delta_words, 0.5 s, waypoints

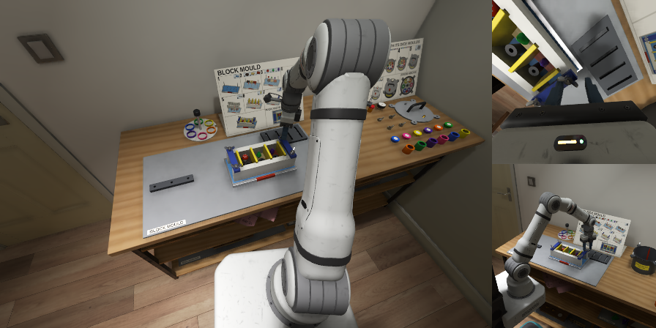R 162 558 623, 1 100 0, 26 0 97, 42. Base. Camera 678, 0 77 63, 100 0 0

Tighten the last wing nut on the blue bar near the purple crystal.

R left 10 down 3 near 7 tipaway 0 open 1 B500500500
